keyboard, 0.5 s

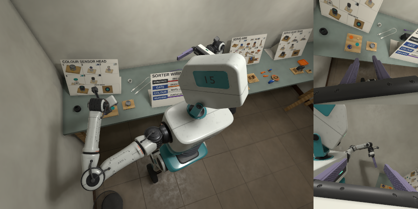R 234 629 631, -79 7 -61, -60 8 80, 128. L -198 850 464, 4 88 48, 82 -30 48, 46. Base. Camera 1165, 8 86 50, 100 -10 0

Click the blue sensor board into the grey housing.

L> a49 f90 w46 k13 q8 l1
